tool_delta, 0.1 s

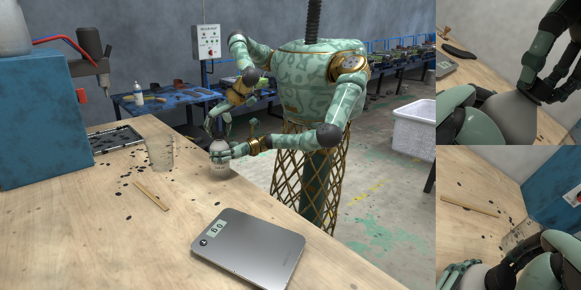R -9 327 766, 0 100 0, -100 0 3, 31, tips 7 16 104, 17 60 105, 2 60 104. L -26 389 772, -97 10 22, 23 1 97, 42, tips 19 -13 103, 20 -67 104, 4 -67 105. Camera 473, -2 43 90, 100 4 0

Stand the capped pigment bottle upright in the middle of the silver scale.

R500501500500500500509t504497501i501506500m501504501 L493499500500499499485t498462488i497527494m500515496
